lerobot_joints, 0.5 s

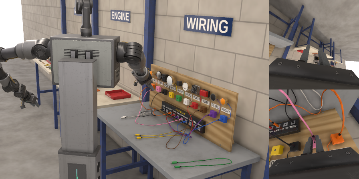R joints 54 8 -40 42 17 -76 62, 767 -333 207, 37 -52 -77, 81 58 0, 11. L joints 19 84 -84 110 20 -15 70, 383 487 137, 69 -18 -71, 26 97 0, 30. Torso joints 937. Base. Camera -1596 -484 865, 95 12 -27, 13 -99 3
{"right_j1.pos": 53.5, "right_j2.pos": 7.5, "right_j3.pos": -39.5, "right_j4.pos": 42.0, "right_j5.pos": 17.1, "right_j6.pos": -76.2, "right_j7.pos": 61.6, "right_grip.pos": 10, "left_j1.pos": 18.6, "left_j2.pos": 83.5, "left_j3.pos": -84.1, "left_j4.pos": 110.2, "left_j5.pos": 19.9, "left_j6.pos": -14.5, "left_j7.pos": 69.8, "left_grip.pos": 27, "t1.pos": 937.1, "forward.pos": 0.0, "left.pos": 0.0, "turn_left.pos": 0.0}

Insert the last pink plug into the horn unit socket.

{"right_j1.pos": 53.8, "right_j2.pos": 7.7, "right_j3.pos": -39.2, "right_j4.pos": 41.3, "right_j5.pos": 16.7, "right_j6.pos": -75.3, "right_j7.pos": 61.4, "right_grip.pos": 0, "left_j1.pos": 18.6, "left_j2.pos": 83.6, "left_j3.pos": -84.1, "left_j4.pos": 110.2, "left_j5.pos": 19.9, "left_j6.pos": -14.5, "left_j7.pos": 69.8, "left_grip.pos": 27, "t1.pos": 937.1, "forward.pos": 0.1, "left.pos": 0.0, "turn_left.pos": 0.0}
